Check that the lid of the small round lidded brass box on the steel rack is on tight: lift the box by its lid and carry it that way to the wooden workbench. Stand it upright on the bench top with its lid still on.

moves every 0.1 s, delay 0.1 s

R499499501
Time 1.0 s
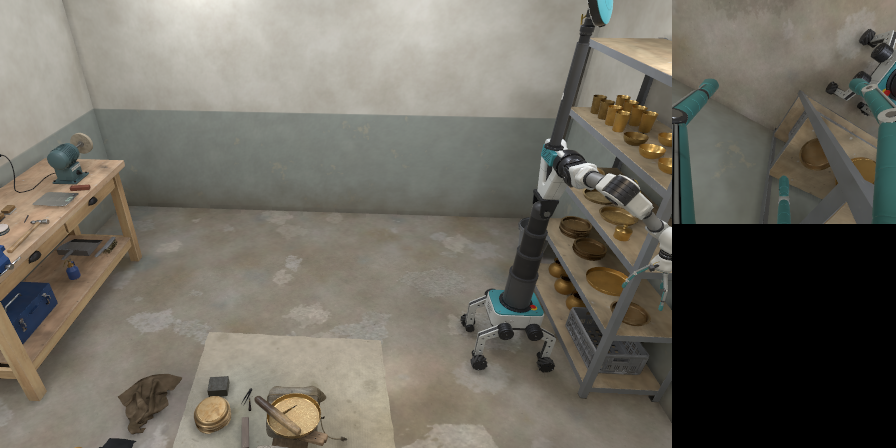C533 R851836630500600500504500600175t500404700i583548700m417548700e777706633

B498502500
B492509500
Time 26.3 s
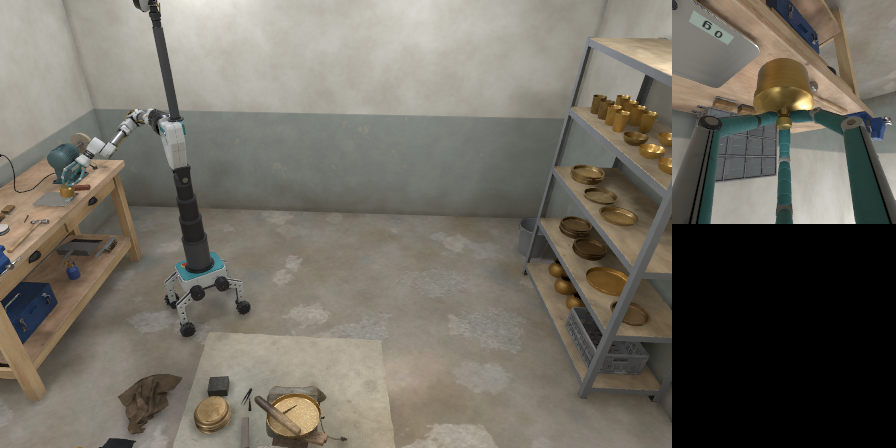C533 R097816850444563447536461415013t500486699i513506699m492506699e172756972

B506499498
B506499499
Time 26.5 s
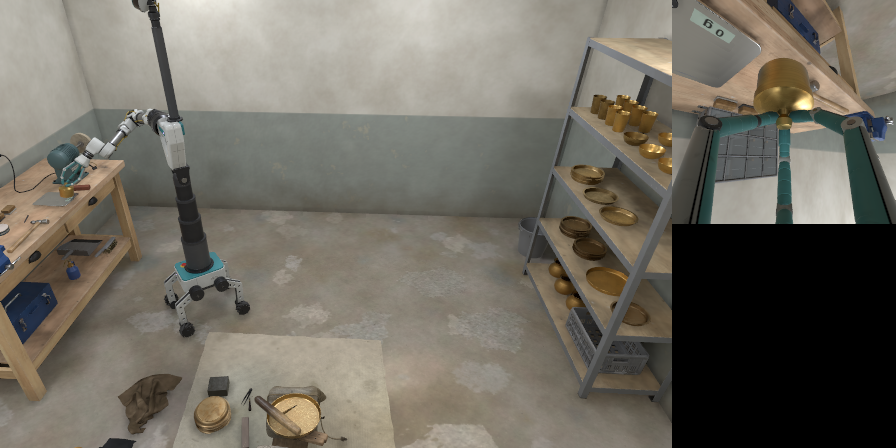C533 R096816850443563447536461415013t500486699i513506699m492506699e171756972

B505499499
B505499499
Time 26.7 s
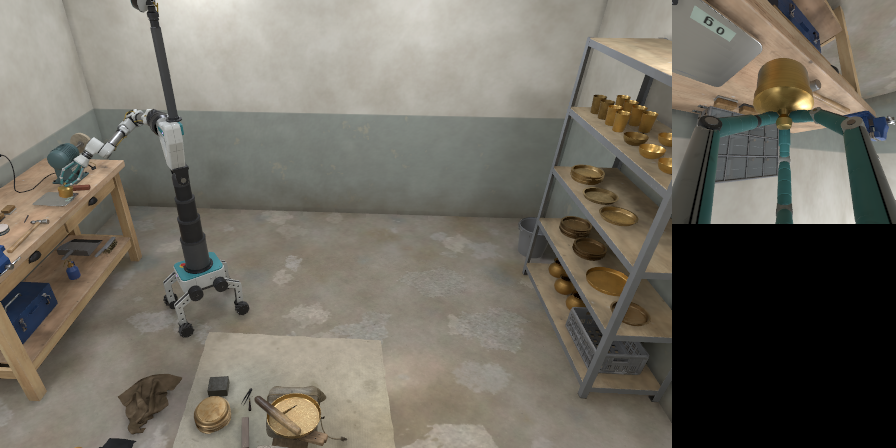C533 R095815850443563447536461415013t500486699i513506699m492506699e170756972

B505499498
B505499498
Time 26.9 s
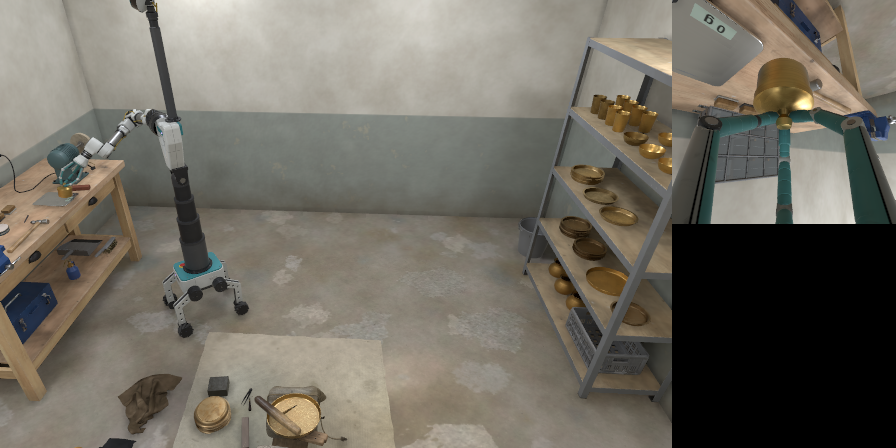C533 R094815850443563447536461415013t500486699i513506699m492506699e170756971

B505499499
B505499499
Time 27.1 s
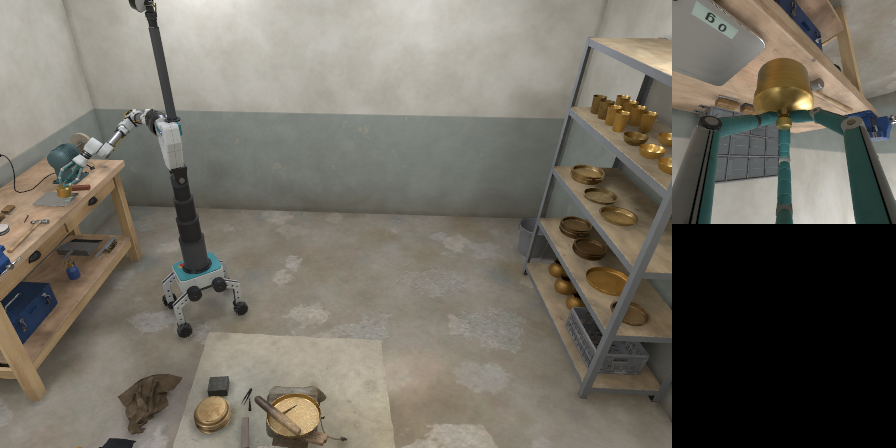C533 R093816850443563447536461415013t500486699i513506699m492506699e169756971

B505499499
B505499499
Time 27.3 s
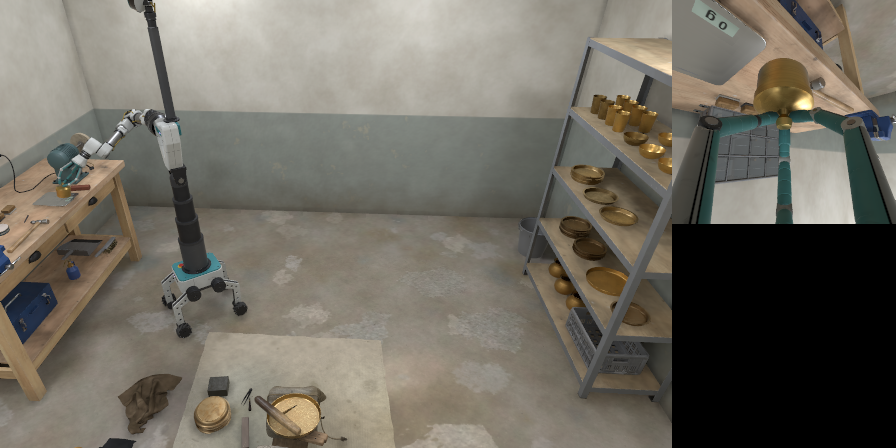C533 R092816850443563447535461415013t500486699i513506699m492506699e168756971

B505499499
B504499498
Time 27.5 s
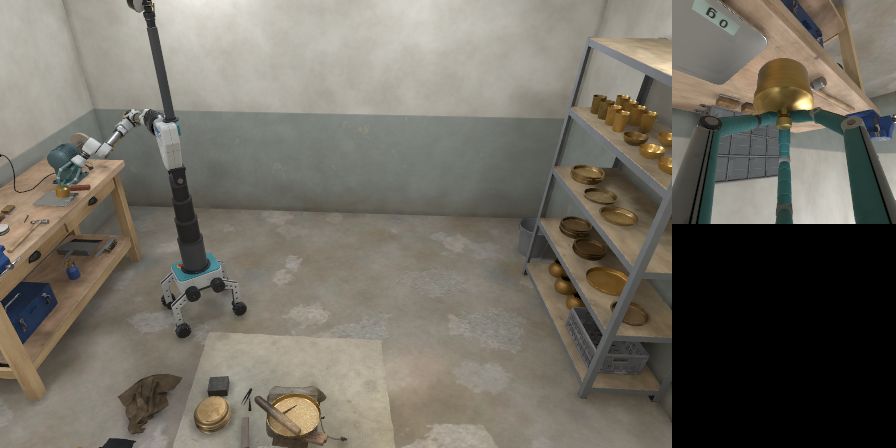C533 R091816850443563447535461415013t500486699i513506699m492506699e167756971

B504499498
B504499499
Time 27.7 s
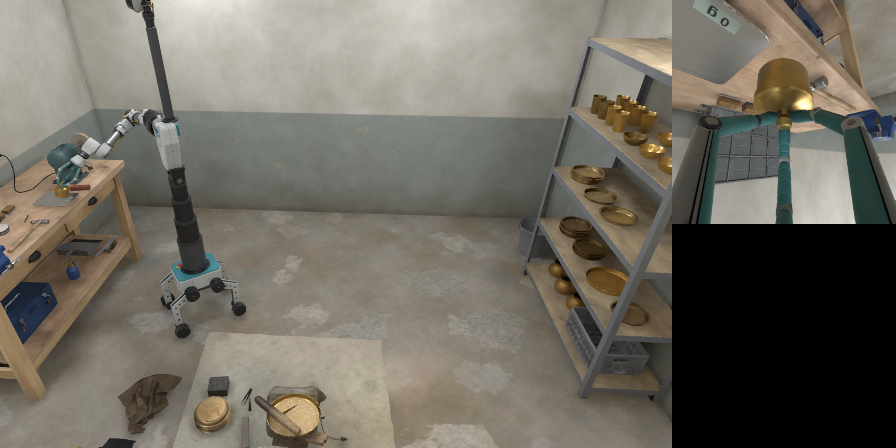C533 R090816850443563448535461415013t500486699i513506699m492506699e166756971

B503499500
B503499499
